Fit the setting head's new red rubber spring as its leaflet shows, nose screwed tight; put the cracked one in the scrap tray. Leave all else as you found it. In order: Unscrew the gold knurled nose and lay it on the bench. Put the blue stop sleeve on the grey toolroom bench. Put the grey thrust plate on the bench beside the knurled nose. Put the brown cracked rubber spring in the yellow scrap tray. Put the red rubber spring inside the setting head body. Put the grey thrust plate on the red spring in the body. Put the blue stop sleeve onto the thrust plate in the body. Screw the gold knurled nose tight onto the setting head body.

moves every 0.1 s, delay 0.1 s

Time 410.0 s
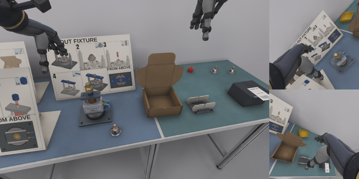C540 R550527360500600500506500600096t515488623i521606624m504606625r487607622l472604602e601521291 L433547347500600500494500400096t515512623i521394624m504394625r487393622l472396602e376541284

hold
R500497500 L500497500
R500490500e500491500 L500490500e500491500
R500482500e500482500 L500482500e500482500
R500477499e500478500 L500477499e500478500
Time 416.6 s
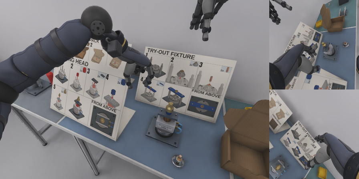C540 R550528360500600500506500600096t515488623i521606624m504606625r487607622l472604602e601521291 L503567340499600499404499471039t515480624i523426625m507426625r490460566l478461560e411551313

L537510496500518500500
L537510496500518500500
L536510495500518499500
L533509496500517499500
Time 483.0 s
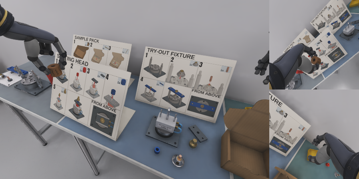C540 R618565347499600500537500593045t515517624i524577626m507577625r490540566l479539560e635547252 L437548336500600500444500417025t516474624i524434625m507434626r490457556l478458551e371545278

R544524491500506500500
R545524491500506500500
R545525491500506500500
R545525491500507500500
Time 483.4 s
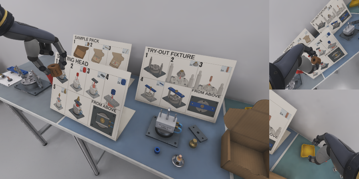C540 R638576343500600499545501589046t515517624i524577626m507577625r490540566l479539560e637551244 L437548336500600500444500417025t516474624i524434625m507434626r490457556l478458551e371545278

R545524491500507500500
R544524491501506499500
R544524491501506499500
R545524490500506500500
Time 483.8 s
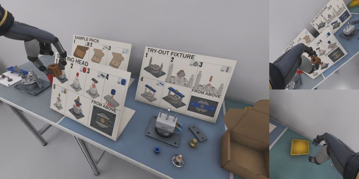C540 R655585340500600500552500585046t515517624i524577626m507577625r490540566l479539560e637552240 L437548336500600500444500417025t516474624i524434625m507434626r490457556l478458551e371545278

R545525491500506500500
R545525491500506499500
R544524491500506499500
R544524491500506500500e499501509
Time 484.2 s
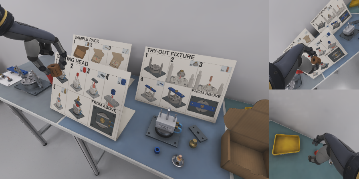C540 R675596336500600499560501580046t515517624i524577626m507577625r490540566l479539560e637553239 L437548336500600500444500417025t516474624i524434625m507434626r490457556l478458551e371545278

R544524491501506500500e499502514 Lm499506497
R542525492501506499500e498504517
R536526493500505499500
R522524497500503499500
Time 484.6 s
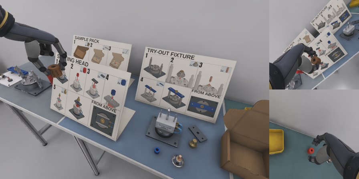C540 R696609331499600500568501574046t515517624i524577626m507577625r490540566l479539560e636556248 L437548336500600500444500417025t516475624i524434625m506434625r490457556l478458551e371545278

R508522499
R500513500
hold
hold
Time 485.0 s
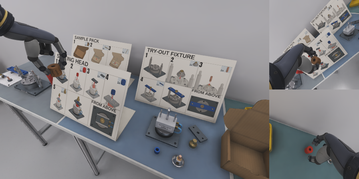C540 R700616330500600500569500573046t515517624i524577626m507577625r490540566l479539560e635557250 L437548336500600500444500417025t516475624i524434625m506434625r490457556l478458551e371545277

R500499500
hold
hold
R501500500500504500500
R501499501500508500500
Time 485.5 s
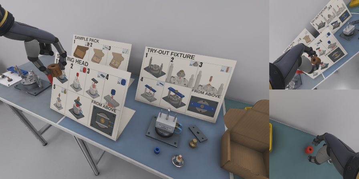C540 R700616331500600500569500572046t515517624i524577626m507577625r490540566l479539560e635557250 L437548336500600500444500417025t516475624i524434625m506434625r490457556l478458551e371545278

R501500503500512500500
R502501504500515500500
R502509503500514500500
R501518502500510500500
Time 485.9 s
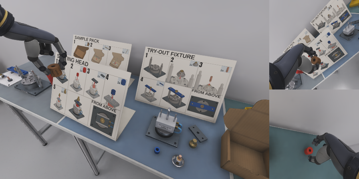C540 R701616332500600500582500558046t515517624i524577626m507577625r490540566l479539560e635557252 L437548336500600500444500417025t516475624i524434625m506434625r490457556l478458551e371545278

R500520501500505500500t500505500i500497500m500498500r500500499
R501517500t500502500i500498500r499500500
R501510499t500505500i500497500r500500499
R499503500500500500500t500499500i500499500r500500501
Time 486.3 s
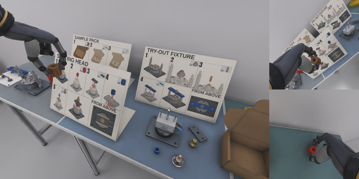C540 R701625332500600500585500552041t515520624i524575626m507576625r490540566l479539560e633560256 L437548336500600500444500417025t516475624i524434625m506434625r490457556l478458551e371545278

Ri500500499
Rt500503500i500495500m500496500
Rm500495500
hold
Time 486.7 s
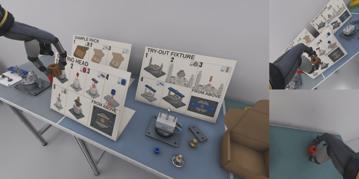C540 R701625332500600500586500552038t515521624i524573625m507574625r490540567l479539560e634560256 L437548336500600500444500417025t516475624i524434625m506434625r490457556l478458551e371545278

Rt500504500i500495500m500495500r500500499
Rt499504500i500495500m500495500
Ri500495500
Rt500499500i500499500m500495500
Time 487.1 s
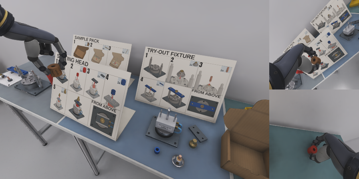C540 R701625332500600500586500552028t515525625i524567626m507568625r490540566l479539560e634560256 L437548336500600500444500417025t516475624i524434625m506434625r490457556l478458551e371545278

Rt501503499i500498499m500499499
Rt501509498i499496499m499498499r500500498l500500498
Rt501515496i499494498m499497498r500500497l501500497
Rt501514497m499495498
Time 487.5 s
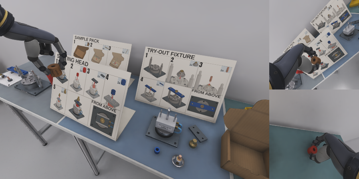C540 R701625332500600500586500552026t515525624i524566625m506567625r490540565l478539559e633560256 L437548336500600500444500417025t516475624i524434625m506434625r490457556l478458551e371545278

Ri499493498m500494498r500500497l501501497
Rr500500497
Rl500500498
Rr500500497l500500498
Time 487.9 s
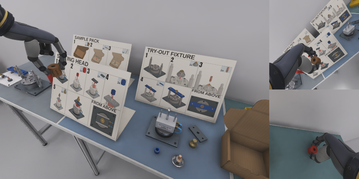C540 R701625332500600500586500552024t515527624i523566625m506567625r490540561l479540555e634560256 L437548336500600500444500417025t516475624i524434625m506434625r490457556l478458551e371545278

R500498500
R500492500r500501497l500501498
R500483500
R500470500
R500459500r500501498l500501498
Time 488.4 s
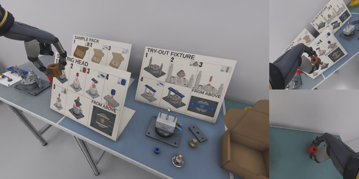C540 R701621332500600500586500552024t515527624i523566625m506566625r490541558l479540553e634559255 L437548336500600500444500417025t516475624i524434625m506434625r490457556l478458551e371545278

R500451500500498500500
R500448500500497500500
R499447500500496500500t501511497r499502499
R495449501500495500500
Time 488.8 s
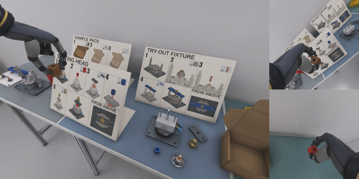C540 R701601332500600500584500554024t515527624i523566625m506566625r490542556l478541551e635553253 L437548336500600500444500417025t516475624i524434625m506434625r490457556l478458551e371545278

R482455504500495500500
R469464507500494500500
R459478509500494500500
R452491511499495500500
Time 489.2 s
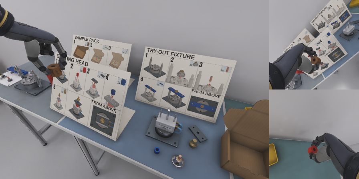C540 R692580334500600501579499561024t515527624i523566625m506566625r490543556l478541551e636549249 L437548336500600500444500417025t516475624i524434625m506434625r490457556l478458551e371545278

R449498513499496501500
R448501513500495501500 Lt500488497i498507498m500505499
R448501512500495501500e500499496
R448501512500495501500e499495501
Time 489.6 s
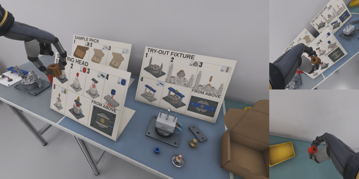C540 R672579339501600500575499566024t515527624i523566625m506566625r490543556l478541551e636550246 L437548336500600500444500417025t516475624i524434625m506434625r490457556l478458551e371545278

R447500513500495501500e499496506
R448500513500495501500
R448501513499496501500
R449500512499496500500
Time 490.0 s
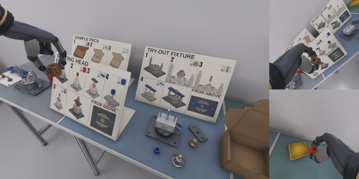C540 R649579344500600500570500571024t515527624i523566625m506566625r490543556l478541551e636548247 L437547336500600500444500417025t515474624i523434625m506434626r490457556l478458551e371545278

R448500511500495500500
R448500509500495501500
R448500506500495501500
R447499503500495500500
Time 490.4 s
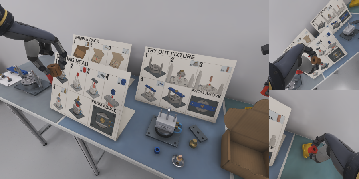C540 R624579349500600500564500576024t515527624i523566625m506566625r490543556l478541551e634547256 L437548336500600500444500417025t515474624i523434625m506434626r490457556l478458551e371545278

R447500500500495500500
R448500497500495501500
R448500494500495501500
R448499492499495500500e491492519
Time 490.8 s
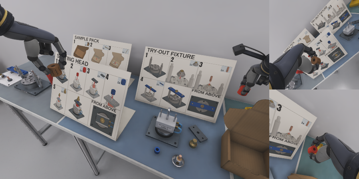C540 R601579349500600501559500581024t515527624i523566625m506566625r490543556l478541551e631546263 L437548336500600500444500417025t515474624i523434625m506434626r490457556l478458551e371545278

R448500491499496500500
R448499491500496500500
R448500490500495501500
R448500491499495501500
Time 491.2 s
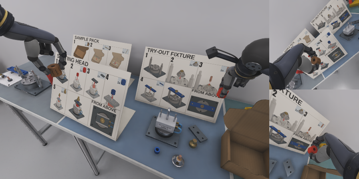C540 R581579345500600500554499584024t515527624i523566625m506566625r490543556l478541551e627544271 L437548336500600500444500417025t515474624i523434625m506434626r490457556l478458551e371545278

R449500491499495500500
R448500491500495500500
R448500491500495500500
R448499491500495500500e469490530
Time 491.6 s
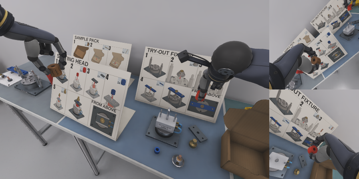C540 R558579341500600500547500588024t515527624i523566625m506566625r490543556l478541551e618542283 L437548336500600500444500417025t515474624i523434625m506434626r490457556l478458551e371545278

R450499491500496500500e469487527
R454501491500496501500t500511498e468482522
R470509494e478490514
R486515497e491500507
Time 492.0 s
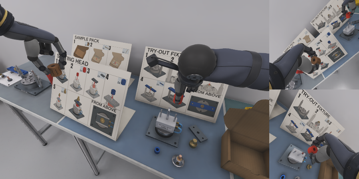C540 R536579337500600500541500591024t515527624i523566625m506566625r490543556l478541551e604536295 L437548336500600500444500417025t515474624i523434625m506434626r490457556l478458551e371545278

R497511499499499500500e497504503
R501503500
hold
hold
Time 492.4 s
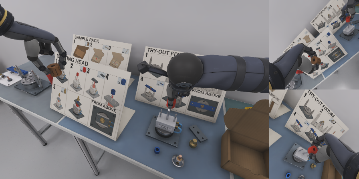C540 R532583336500600500540500592024t514526624i523565625m506566625r490543556l478541551e601536297 L437547336500600500444500417025t515474624i523434625m506434626r490457556l478458551e371545278

hold
R500500500 Li500507498m500506497
R500503500
R500506499
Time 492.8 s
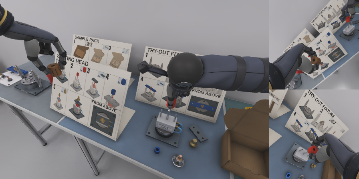C540 R532583337500600500540500592024t514526624i523565625m506566625r490543556l478541551e602536297 L437547336500600500444500417025t515474624i523434625m506434625r490457556l478458551e371545278

R499508499
R499509499
R500512500
R500517500
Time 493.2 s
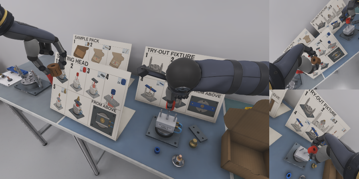C540 R532586336500600500540500592024t514526624i523565625m506566625r490543556l478541551e601538297 L437547336500600500444500417025t515475624i524435625m506434625r490457556l478458551e371545278

R500521500
R500522500
R500521500t502512497m500495499
R500520500
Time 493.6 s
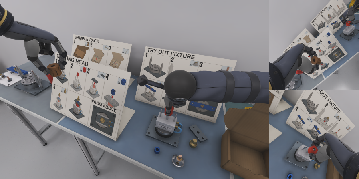C540 R532595336500600500540500592025t514526624i523565625m506566625r490543556l478541551e601542298 L437547336500600500444500417025t515475624i524435625m506434625r490457556l478458551e371545278

R500517500
R500513500
R500507500
R500503500
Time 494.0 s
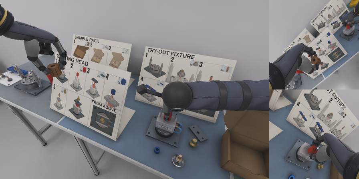C540 R532602336500600500540500592025t514526624i523565625m506567625r490543556l478541551e601546299 L437547336500600500444500417025t515475624i524435625m506434625r490457556l478458551e371545278

hold
hold
Lt502487497
Rt501506498i500497499m500497499
R500500500501501500500t499500500i500499500m500499500
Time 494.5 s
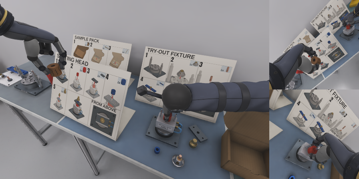C540 R532603336500600500540500592025t514526624i523565625m506567625r490543556l478541551e601547299 L437547336500600500444500417025t515475624i524435625m506434625r490457556l478458551e371545278

Rt500499500i500502500m500502500
R500500500500502500500t500498500i500503500m500503500
R500497500t501497500i500504500m500504500
R500491500t501493500i500508500m500508500r500499502l500499501
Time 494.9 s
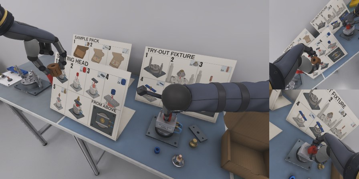C540 R532603336500600500542500591029t514524624i524567625m506568625r490543556l478541551e601547299 L437547336500600500444500417025t515475624i524435625m506434625r490457556l478458551e371545278

R500483500t501493500i500509500m500508500r501496503l501498505
R500474499r500499505l500499504
R501465499r500499504l501498504
R501458500r500501505l500499505
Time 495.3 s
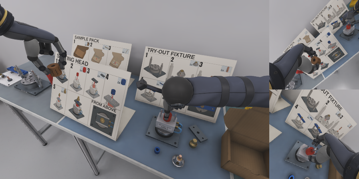C540 R532596336500600500542500591045t515517624i524576625m506577625r490540559l478540554e601543299 L437547336500600500444500417025t515475624i524435625m506434625r490457556l478458551e371545278

R507469499500504500500t500498500i500502500m500502500r500499505e502478494
R518494498500511500500e508483491
R527513497500516500500t500499500r500500502e511495491
R530521497499518500500r500500501e512497491
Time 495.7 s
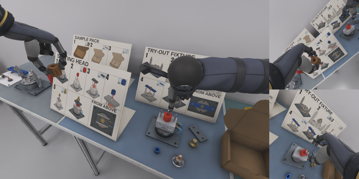C540 R536585336500600501549499587048t515515624i524578625m506579625r490540565l478539559e603535296 L437548336500600500444500417025t515475624i524435625m506434625r490457556l478458551e371545278

R530522497499518500500r500500501e510499492
R529522496500517500500e510506493
R529522496500517500500e511510493
R530522496500518500500e509504493
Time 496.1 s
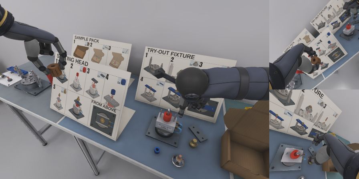C540 R549594334500600500570500571049t515515624i524579625m506579625r490540566l478539559e607535292 L437548336500600500444500417025t515475624i524435625m506434625r490457556l478458551e371545278

R530522497500518499500e509500493
R529521497500517499500e508505494 L500500500
R527522497500516500500e509512494
R525522497500515500500e509512494
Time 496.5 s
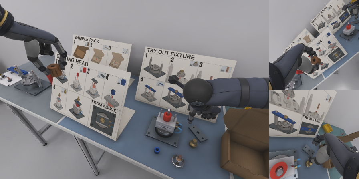C540 R563605333500600500588500547049t515515624i524579625m506579625r490540566l478539559e613539288 L437548336500600500444500417025t515475624i524435625m506434625r490457556l478458551e371545278

R518523497500511500500
R508522499
R501517500
R499508500
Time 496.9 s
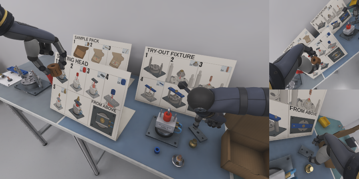C540 R569615332499600500593500535049t515515624i524579625m506579625r490540566l478539559e614544288 L437547336500600500444500417025t515475624i524435625m506434625r490457556l478458551e371545278

hold
hold
hold
R500506500
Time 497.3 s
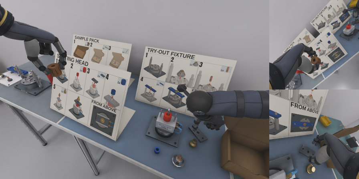C540 R569616332500600500593500536049t515515624i524579625m506579625r490540566l478539559e614544288 L437548336500600500444500417025t515475624i524435625m506434625r490457556l478458551e371545278

R500513500
R500519500 Lm500505499
R500521500
R500517500t500506500i500498500m500497500r500500499
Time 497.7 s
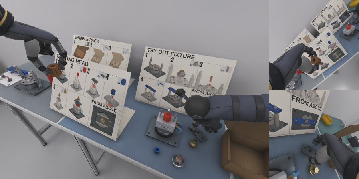C540 R569622332500600500593500536049t515515624i524579625m506579625r490540566l478539559e613546289 L437548336500600500444500417025t515475624i524435625m506434625r490457556l478458551e371545278

R500512500t500502500m500498500r500500501
R500506500t500506499i500497500m500497499r500500499
Rt500499500i500499500m500499500r500500501
R500500499
